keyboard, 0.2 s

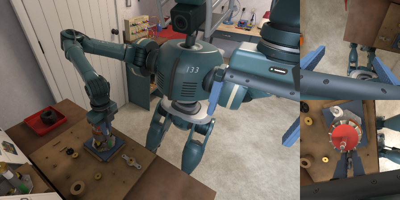R -172 495 435, 0 100 0, 58 0 81, 13. L 170 192 192, 0 100 0, -82 0 57, 110. Base. Camera 640, 1 61 79, 100 -1 0

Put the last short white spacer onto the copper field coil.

R> z15
